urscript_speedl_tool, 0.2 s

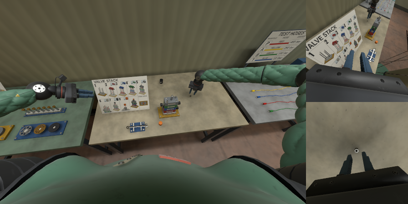R 374 747 619, 0 100 0, 94 0 -35, 30. L -378 487 392, 73 57 36, 44 0 -90, 20. Base. Head 1 55. Camera 809, 0 82 57, 100 0 0

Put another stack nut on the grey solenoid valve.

speedl(in_tool([0.004, -0.002, 0.104, 0.00, 0.00, -0.22]), a=5) # right
rq_move(185) # right
speedl(in_tool([-0.001, 0.001, -0.002, 0.00, 0.00, 0.00]), a=5) # left
rq_move(208) # left
set_base([0.000, 0.000, 0.00])
set_head([0.00, 0.00])
